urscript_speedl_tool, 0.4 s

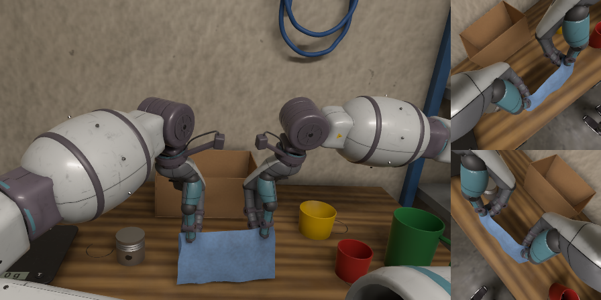R 111 441 692, 7 92 -38, -45 37 81, 0, tips 22 51 152, 30 70 154, 6 68 153. L -42 441 661, 8 92 -39, -13 -38 -92, 0, tips 22 -51 152, 29 -71 154, 6 -67 153. Camera 1447, 2 35 93, 100 -7 0

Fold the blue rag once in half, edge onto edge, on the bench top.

speedl(in_tool([-0.034, 0.111, 0.013, 0.06, 0.01, 0.00]), a=5) # right
rq_move(255) # right
set_thumb([0.000, 0.000, 0.000]) # right
set_index([0.000, 0.000, 0.000]) # right
set_middle([0.000, 0.000, 0.000]) # right
speedl(in_tool([-0.034, -0.110, 0.012, -0.06, 0.02, 0.00]), a=5) # left
rq_move(254) # left
set_thumb([0.000, 0.000, 0.000]) # left
set_index([0.000, 0.000, 0.000]) # left
set_middle([0.000, 0.000, 0.000]) # left
